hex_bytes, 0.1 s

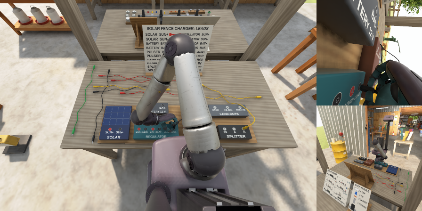R 96 721 235, 60 62 -50, 64 0 77, 1, tips 15 34 107, 20 57 108, 6 43 68, -10 41 61, -22 40 55. Base. Head 0 62. Camera 1642, 0 88 47, 100 0 0

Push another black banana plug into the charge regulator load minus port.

800800800800800800FFF800800800800800800800800800800800800800800800800800800800800
